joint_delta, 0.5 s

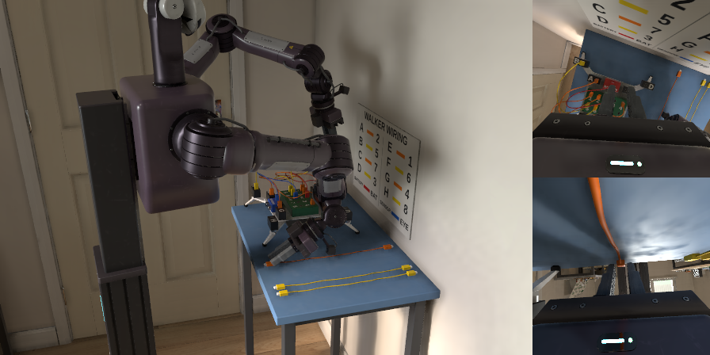R joints 79 -1 -128 63 -72 61 155, 304 -10 20, -83 12 -55, -14 -99 0, 19. L joints 127 30 -126 94 -65 15 -23, 584 179 267, 27 2 -96, 10 -99 1, 19. Torso joints 749. Base. Camera -170 -1166 789, 34 86 -38, 93 -37 -2

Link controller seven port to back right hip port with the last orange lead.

R494493493489502504496481 B500500500
